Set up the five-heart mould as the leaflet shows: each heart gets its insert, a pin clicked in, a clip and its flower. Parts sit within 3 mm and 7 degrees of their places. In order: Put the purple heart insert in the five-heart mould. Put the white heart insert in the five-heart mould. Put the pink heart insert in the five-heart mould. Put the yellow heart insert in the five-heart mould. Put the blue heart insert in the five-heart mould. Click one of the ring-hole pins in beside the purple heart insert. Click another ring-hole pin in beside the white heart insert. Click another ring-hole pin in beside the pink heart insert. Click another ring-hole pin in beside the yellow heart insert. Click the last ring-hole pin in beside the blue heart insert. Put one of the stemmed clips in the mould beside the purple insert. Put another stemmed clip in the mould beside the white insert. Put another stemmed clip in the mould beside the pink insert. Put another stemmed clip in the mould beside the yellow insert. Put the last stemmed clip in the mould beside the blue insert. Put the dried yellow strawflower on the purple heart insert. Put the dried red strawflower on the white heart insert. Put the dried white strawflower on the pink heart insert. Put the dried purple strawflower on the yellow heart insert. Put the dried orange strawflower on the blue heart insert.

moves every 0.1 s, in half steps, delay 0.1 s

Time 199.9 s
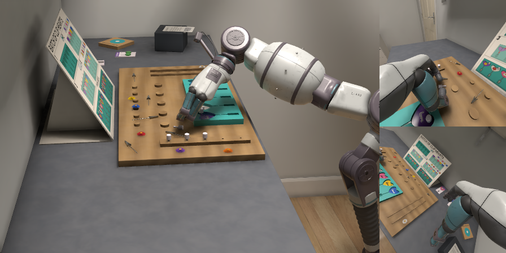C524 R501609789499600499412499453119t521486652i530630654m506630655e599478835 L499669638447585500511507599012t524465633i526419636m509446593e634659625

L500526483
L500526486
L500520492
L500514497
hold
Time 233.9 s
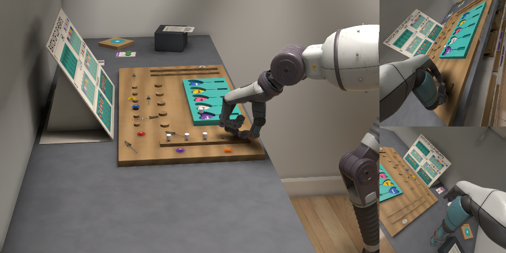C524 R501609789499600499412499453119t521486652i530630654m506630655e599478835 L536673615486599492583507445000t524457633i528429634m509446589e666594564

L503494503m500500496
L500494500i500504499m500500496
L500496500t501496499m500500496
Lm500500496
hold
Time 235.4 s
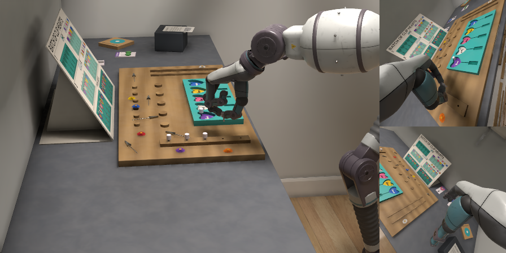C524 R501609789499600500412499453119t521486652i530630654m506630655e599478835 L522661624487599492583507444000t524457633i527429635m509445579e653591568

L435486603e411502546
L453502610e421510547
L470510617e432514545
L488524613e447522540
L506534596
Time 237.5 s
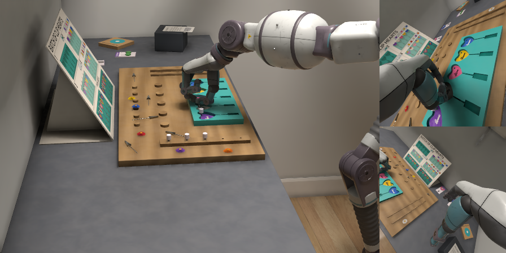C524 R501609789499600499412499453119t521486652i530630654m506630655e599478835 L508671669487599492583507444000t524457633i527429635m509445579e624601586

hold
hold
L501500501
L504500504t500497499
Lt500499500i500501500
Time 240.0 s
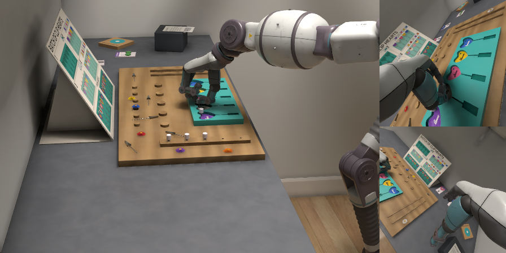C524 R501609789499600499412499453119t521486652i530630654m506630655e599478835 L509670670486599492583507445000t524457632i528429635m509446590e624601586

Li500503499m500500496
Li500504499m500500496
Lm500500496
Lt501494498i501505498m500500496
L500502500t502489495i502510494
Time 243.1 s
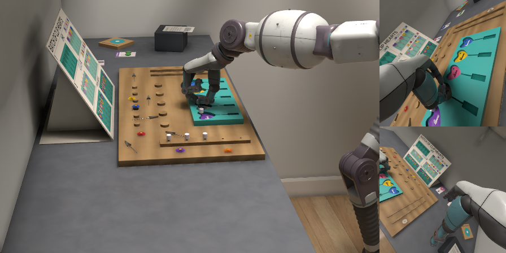C524 R501609789499600499412499453119t521486652i530630654m506630655e599478835 L509671670486599492583507444000t523455633i527430636m509444579e624601586

L500502500t500499500i500501500
Lt500501500i500499500
hold
Lt500501499i500499499
hold
Lt500505500i499495500m500500501
Lt501510502i498490500m500501506
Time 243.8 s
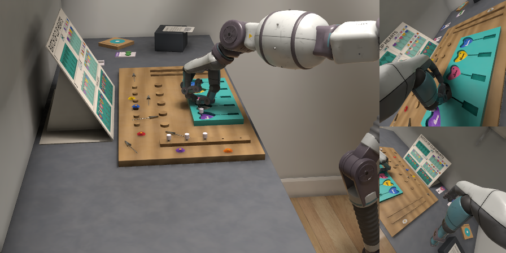C524 R501609789499600499412499453119t521486652i530630654m506630655e599478835 L509671670486599492583507445003t523459633i527427635m509444579e624601586

L500502500t501508501i498490500m500502509
Lt501503500i499495500m500502509
L500502500t501499499m500500507
Li500501500
Lt500499500m500499503
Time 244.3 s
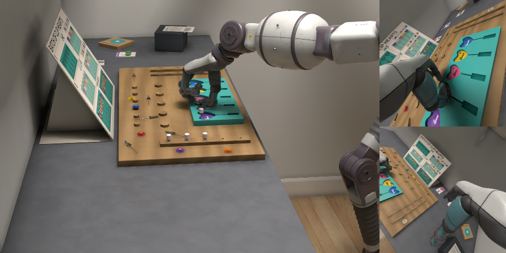C524 R501609789499600499412499453119t521486652i530630654m506630655e599478835 L509671670486599492583507445013t524465633i526418636m509446591e624601586

hold
L500496500i500501500
L500490500t500498499i500503499m500500499
L502484493t500499500i500501500m499500500
L502478482i500502499
L503476459i500499500m500500501
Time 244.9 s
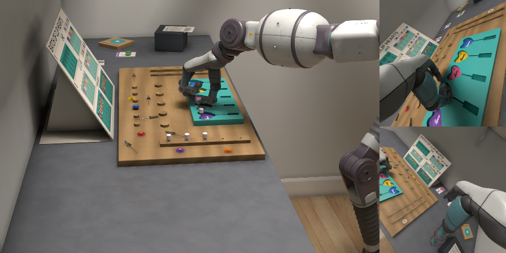C524 R501609789499600499412499453119t521486652i530630654m506630655e599478835 L509669670486599492583507444010t524463633i526421635m509445592e624600586

L505476435e528470471
L505480415
L506490404
L506498398
L504500397e545486472
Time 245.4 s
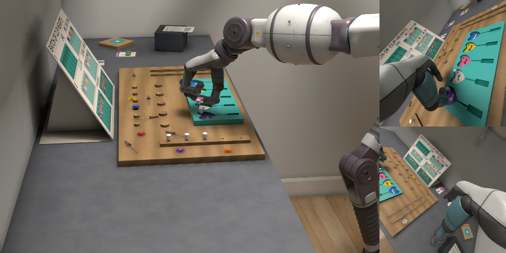C524 R501609789499600499412499453119t521486652i530630654m506630655e599478835 L511664648486599492583507444010t524463633i526420635m509445593e636594577

L504500397e542486474
L506500398e537490478
L506504404e537496481
L504506417e529500487
L503508439e520504492
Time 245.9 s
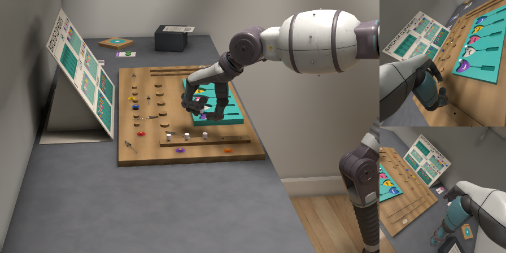C524 R501609789499600499412499453119t521486652i530630654m506630655e599478835 L512664623486599492583507444010t524463633i526420635m509445593e644592572

L501506460e510502496
L501504480
L502504493
hold
hold
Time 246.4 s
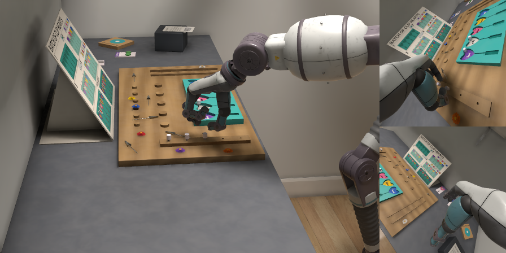C524 R501609789499600499412499453119t521486652i530630654m506630655e599478835 L513666613486599492583507444010t524463633i526420635m509445593e647592570

L500510500
L500518500
L500524500
L500524500
L500522500
L499514499
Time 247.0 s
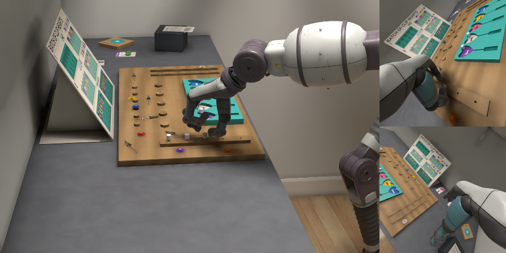C524 R501609789499600499412499453119t521486652i530630654m506630655e599478835 L513671613487599492583507445010t524463633i526420635m509445593e647595571

hold
hold
L501500501t500499500i500501500
Lt500495500i500505500
hold
Li501505500
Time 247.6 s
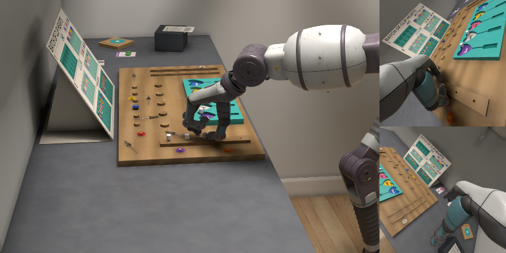C524 R501609789499600499412499453119t521486652i530630654m506630655e599478835 L513672613486599492583507445006t524461633i526423635m509445593e647596571

Lt500498500i501505500
Lt500498500i501505500
Lt500497500i500505500
Lt500501500i499500500
Lt500499498i500501498m500500498
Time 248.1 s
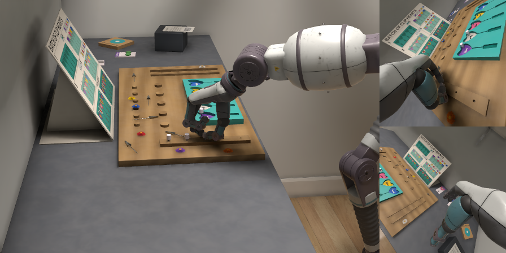C524 R501609789499600499412499453119t521486652i530630654m506630655e599478835 L513672613486599492583507445000t524458634i527429636m509445593e647596571

Lt501497498i501503498m500501496
hold
Lt500496499m500500496
Li500503499m500500496
Lm500500496
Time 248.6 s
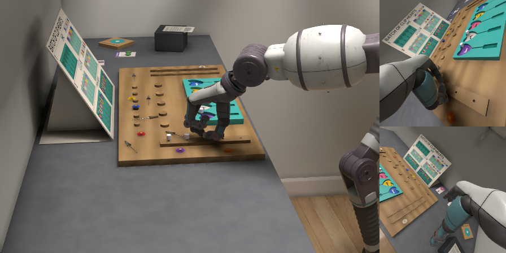C524 R501609789499600499412499453119t521486652i530630654m506630655e599478835 L513672613486599492583507445000t524457633i528429635m509446588e647596571

Lm500500496
Lt501496499i501504499m500500496
L500492500
L499480501m500500496
L495470513
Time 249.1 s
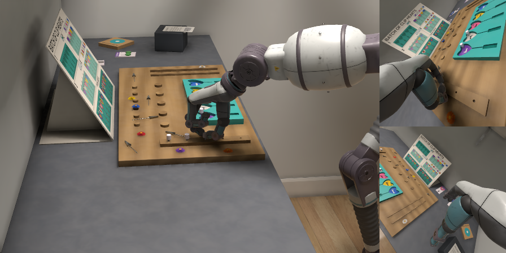C524 R501609789499600499412499453119t521486652i530630654m506630655e599478835 L513672613487599492583507445000t524457633i527429635m509446582e647596571

L489464529e483480502
L480462555m500498499e470478509
L475462579e460480516
L473462597e450482523
L476464608e445486527
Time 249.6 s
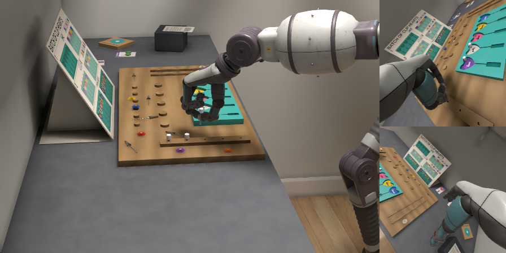C524 R501609789499600500412499453119t521486652i530630654m506630655e599478835 L509661627486599492583507445000t524457633i528430635m509444579e638590574

L481478614e444494531
L487492614e447502534
L491500613e448506535
L497502613e448508538
L502508613e452516540
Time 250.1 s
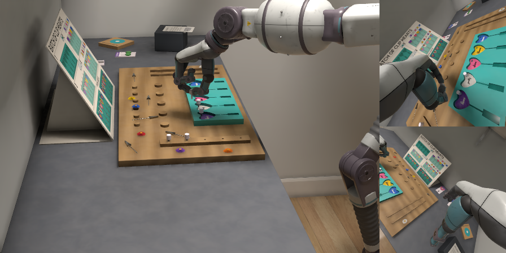C524 R501609789500600500412499453119t521486652i530630654m506630655e599478835 L504657658487599492583507445000t524457633i528430635m509444579e624590584

L507514612e456522541
L513530598e465532539
L515540580e474534533
L513542554e484532524
L508536531e492526515
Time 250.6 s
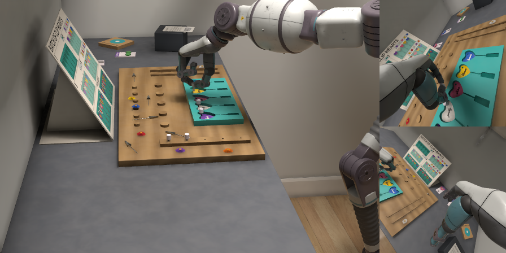C524 R501609790500600499412499453119t521486652i530630654m506630655e599478835 L507665685487599492583506445000t524457633i528430635m509444579e614598593

L504528513
L501518504
hold
hold
hold
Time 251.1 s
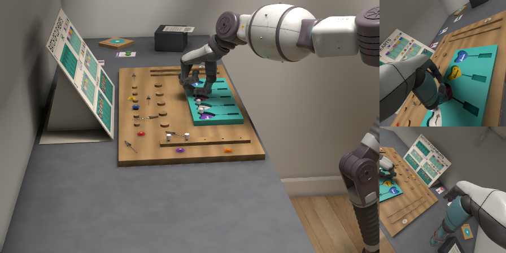C524 R501609789499600499412499453119t521486652i530630654m506630655e599478835 L507670687487599492583507445000t524457633i528430635m509444579e614601594

L503500500
L504500502
L501502501
L499504501
L497506500
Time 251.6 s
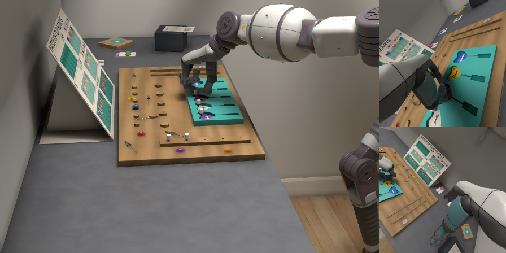C524 R501609789499600499412499453119t521486652i530630654m506630655e599478835 L507670687486599492583507445000t524457633i528430635m509444579e614601594

hold
L500502500
hold
hold
hold
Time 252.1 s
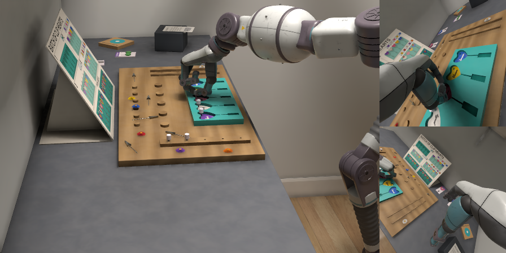C524 R501609789499600499412499453119t521486652i530630654m506630655e599478835 L507671687486599492583507445000t524457633i528430635m509444579e614601595

L500502500t502492497i501508496m500501501
L501506499t502486494i502513493m500501502
L501508499t503483492i503515491m500500501
L501508499i503515491m500500499
L501514499i504516491
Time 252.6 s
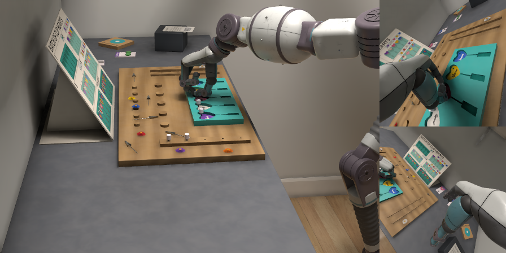C524 R501609789499600499412499453119t521486652i530630654m506630655e599478835 L507671687486599492583507444000t524456633i527430635m509444580e614602595

L503518497i503516491m500500499
L503522497
L503526497
hold
hold
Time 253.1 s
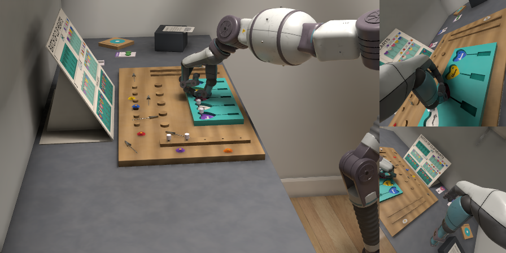C524 R501609790499600499412499453119t521486652i530630654m506630655e599478835 L507672687486599493583508444000t524455632i527430634m509444579e615603595

hold
L503516497
L501510499
L501502499
L500498500
L500496500
Lt502484492
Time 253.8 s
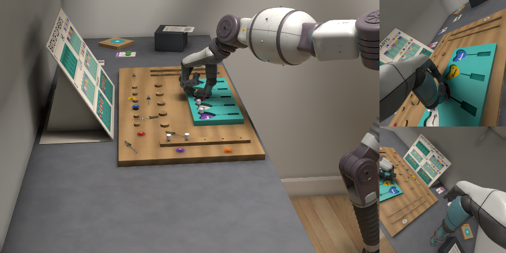C524 R501609789500600499412499453119t521486652i530630654m506630655e599478835 L507672687486599492583507445000t524455632i527430635m509444579e615603595

hold
hold
L500500500t501492496i502509496
L500502500t501500500i500501500
Lt500501500i500499500
hold
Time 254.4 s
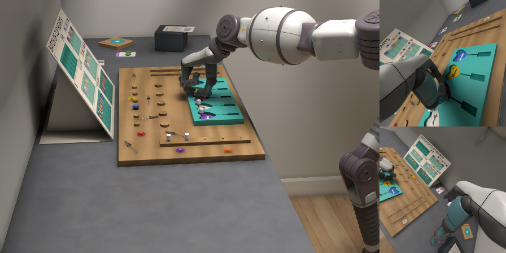C524 R501609789499600499412499453119t521486652i530630654m506630655e599478835 L507672687486599492583507445000t524457633i527429635m509444579e615603595

Lt500500499i500499500
L500504500t500501500i500499500
Lt500505500i499495500m500500501
Lt500509501i498489500m500501506
Lt500508500i498488500m500500507
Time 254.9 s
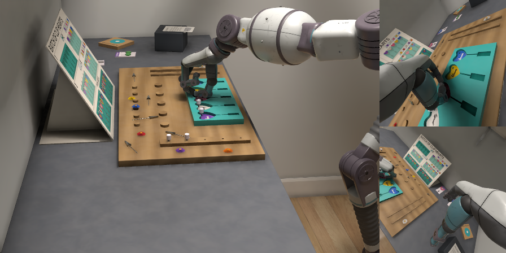C524 R501609789499600499412499453119t521486652i530630654m506630655e599478835 L508672687486599492583507445003t524459633i527427635m509444579e615603595

Lt500503500i499491500m500500507
L500498500t500498500i500499500m500500509
L500492500t500497499i500504499m500501506e497488497
L500484497t501492497i501510497m500501500
L499476484t501488495i502513495m500500496
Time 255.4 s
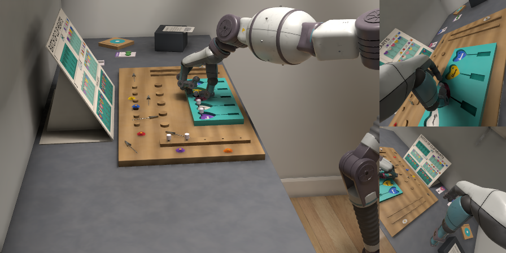C524 R501609789499600499412499453119t521486652i530630654m506630655e599478835 L508671687486599492583507444012t524464633i526418634m509446592e614602595

L497470467t500501501i500499502m500500502
L495468442t500503502i500499502m500500502
L492472416t500507503i499493503m500500503
L492482398i499497501e539470460
L490494391e541474462
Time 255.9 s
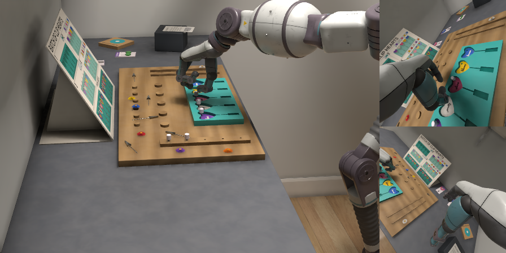C524 R501609789499600499412499453119t521486652i530630654m506630655e599478835 L506663672486599492583507444008t525462633i527422634m509446592e622594586

L490500388e541482464
L491504385e539488469
L489498387e538490473
L490498388e533494477
L490502388e533498480
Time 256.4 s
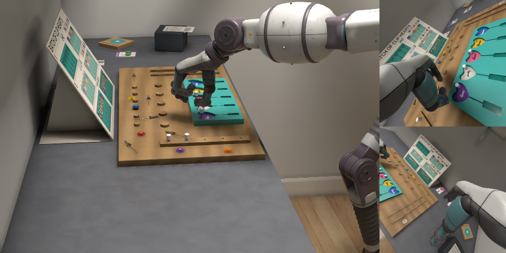C524 R501609789499600499412499453119t521486652i530630654m506630655e599478835 L504663644486599492583507444009t525463633i526420635m509446592e630591579

L490502388e529502484
L490504402e520504489
L492510419e511508495
L494510445500500500500e509508497
L497508467
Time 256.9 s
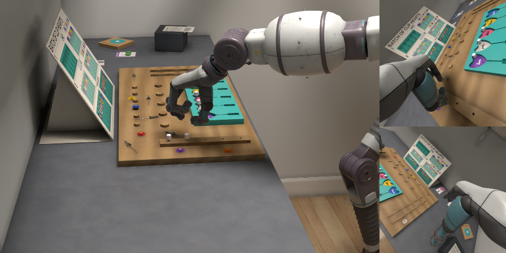C524 R501609789499600499412499453119t521486652i530630654m506630655e599478835 L502664615487599492583507444009t525463633i526420635m509446592e637592575

L500506486
hold
L500500500
hold
L500502500
L499510499
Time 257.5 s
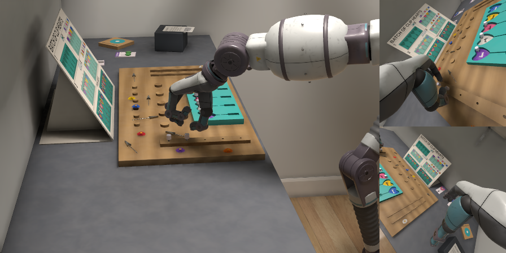C524 R501609789499600499412499453119t521486652i530630654m506630655e599478835 L502665612486599492583507444009t525463633i526420635m509446592e638593575

L499520499
L499526499
L499526499
L500522500
L500514500
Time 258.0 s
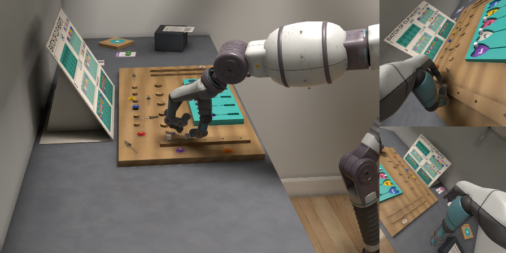C524 R501609789499600499412499453119t521486652i530630654m506630655e599478835 L502670612487599492583507444009t525463633i526420635m509446592e637596576

L500506500
hold
Lt499497500i500501500
Lt500494500i501505500
hold
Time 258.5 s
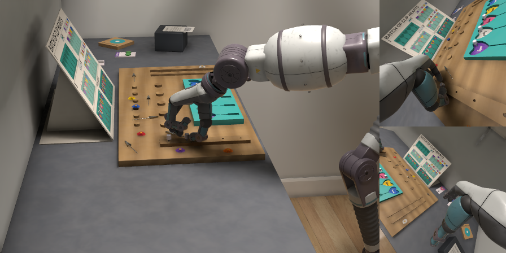C524 R501609789499600499412499453119t521486652i530630654m506630655e599478835 L502672612486599492583507444008t524462633i526421635m509446592e637597576

Lt500497500i500505500
Lt499498500i500505500
Lt500498500
Lt500502500i500501500
Lt500500499i500501499
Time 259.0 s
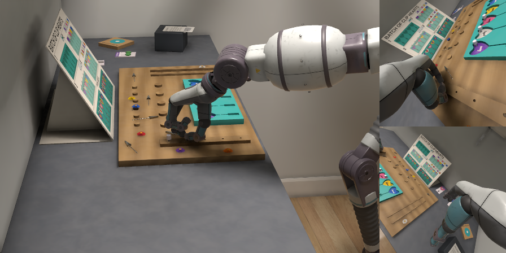C524 R501609789499600499412499453119t521486652i530630654m506630655e599478835 L502672612486599492583507444000t524457633i527428636m509446592e637597576

Lt501497498i501503498m500500496
hold
Lt501496499i501503499m500500496
Li500503499m500500496
Lt500497499m500500496
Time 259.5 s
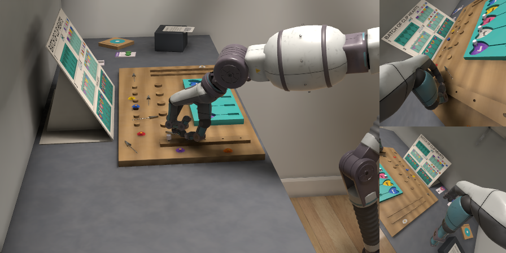C524 R501609789499600499412499453119t521486652i530630654m506630655e599478835 L502672612486599492583507444000t525457632i528429635m509446588e637597576

Lt500497499i500504499m500500496
Lm500500496
hold
L499492501m500500496
L500480500
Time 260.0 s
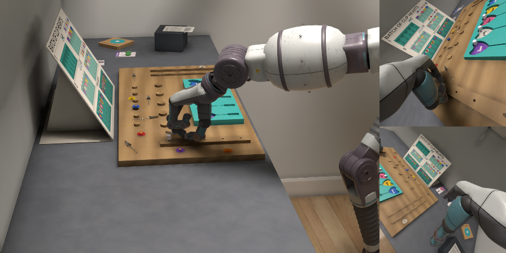C524 R501609789499600499412499453119t521486652i530630654m506630655e599478835 L502672612486599492583507444000t524457633i527429635m509446582e637597576

L500470500e500478494
L500466503m500498499
L500462517
L499464534
L495462559
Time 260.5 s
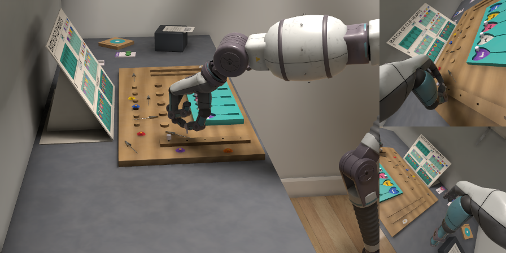C524 R501609789499600499412499453119t521486652i530630654m506630655e599478835 L502663614486599492583507444000t524457633i527429635m509444579e637591575

L496468586e474476511
L496480606e466480516
L497492616e463490522
L501502620e457500527
L499496619e455500531
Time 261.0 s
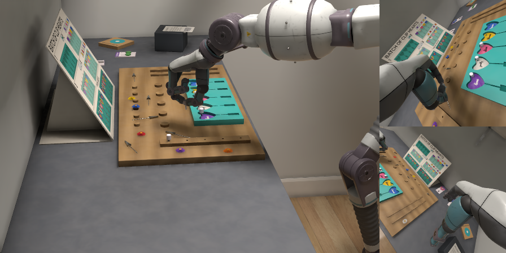C524 R501609790500600499412499453119t521486652i530630654m506630655e599478835 L500658641487599492583507444000t524457633i527429635m509444579e628588580

L504500620e455506534
L504498620e455508537
L508502619e452510540
L509502618e452510542
L512506621e453518547
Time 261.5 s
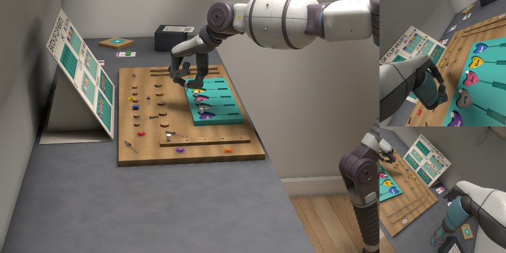C524 R501609789499600500412499453119t521486652i530630654m506630655e599478835 L501658670487599492583507445000t524457633i527429635m509444579e617589588

L514512616e455522551
L517528602
L515538582
L510540557
L508536534
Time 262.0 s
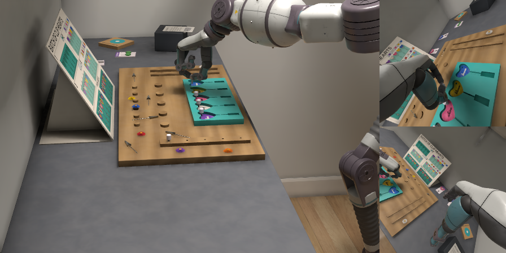C524 R501609790500600499412499453119t521486652i530630654m506630655e599478835 L505664701487599492583507444000t524457633i527429635m509444579e605598603

L504526516
L501516504
hold
hold
hold
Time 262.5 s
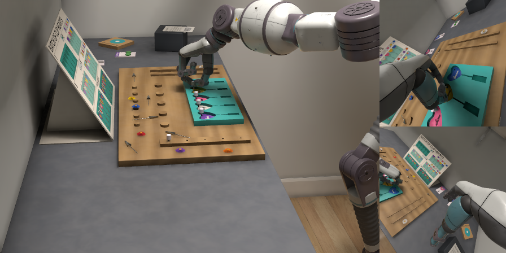C524 R501609789499600499412499453119t521486652i530630654m506630655e599478835 L505669704486599492583507444000t524457633i527429635m509444579e605601604

hold
L503502500
L503504500
L500504500
L497504500
L499506501e497496503
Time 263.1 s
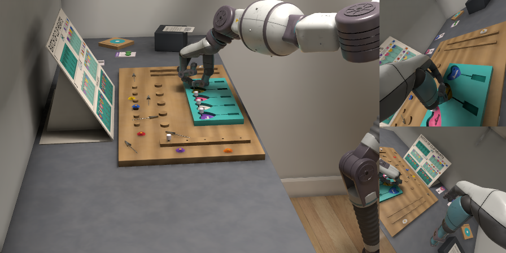C524 R501609789499600499412499453119t521486652i530630654m506630655e599478835 L506670704486599492583507444000t524457633i527429635m509444579e605602604

L500506500
L499502499
hold
hold
hold
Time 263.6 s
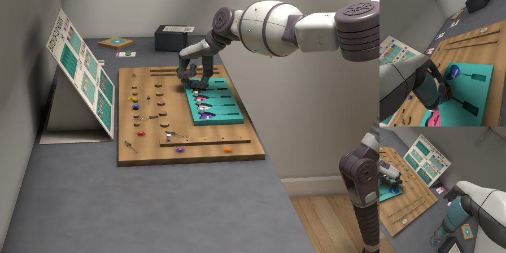C524 R501609789499600499412499453119t521486652i530630654m506630655e599478835 L505671704486599492583507444000t524457633i527429635m509444579e605601604

L503502500t501493497i501507496m500501502
L504504499t502487494i503513493
L504506499t502484492i503515491m500501501
L501508499m500500499
L501512499t502484492i502516491
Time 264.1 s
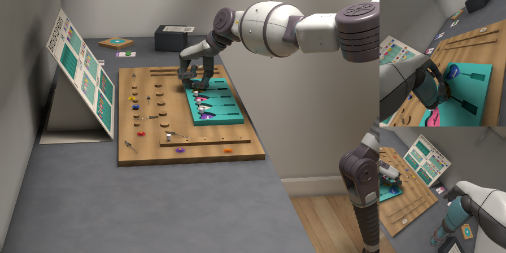C524 R501609789499600499412499453119t521486652i530630654m506630655e599478835 L506671704486599492583507444000t524455632i528430635m509445580e605602604

L503518497t503484493
L503522497
L503524497
L504524499
hold
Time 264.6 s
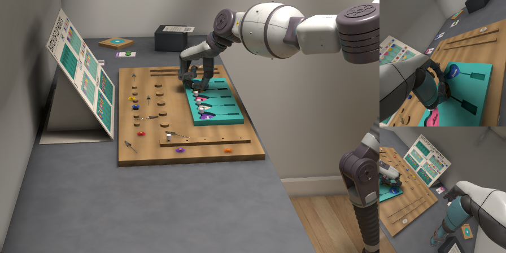C524 R501609789499600499412499453119t521486652i530630654m506630655e599478835 L506672704486599493583508444000t523454632i531430634m509445579e606603604

hold
L501514499
L500508500
L500502500
L500498500
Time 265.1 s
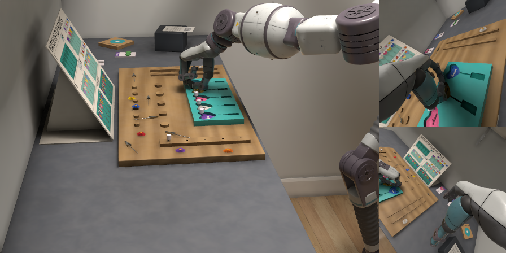C524 R501609789499600499412499453119t521486652i530630654m506630655e599478835 L506672704486599493583507444000t523454632i532430634m509445579e606603604

L500498500
hold
L500498500
hold
Lt503489494i499512493m500500499
Lt501496498i499504498m500500499
Lt500501500i499500500m500500501
